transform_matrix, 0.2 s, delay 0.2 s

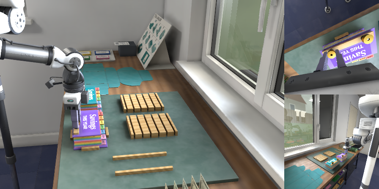R 476 -271 101, 0 0 -100, 20 98 0, 25. Base. Camera 521 -1247 627, 17 90 -40, 98 -17 2
matrix: -0.980 0.197 0.000 0.476 0.197 0.980 0.003 -0.271 0.001 0.003 -1.000 0.101; gripper: 0.025
base: 0.000 0.000 0.000

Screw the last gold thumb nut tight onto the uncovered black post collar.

matrix: -0.877 0.480 0.001 0.475 0.480 0.877 0.003 -0.271 0.001 0.003 -1.000 0.101; gripper: 0.000
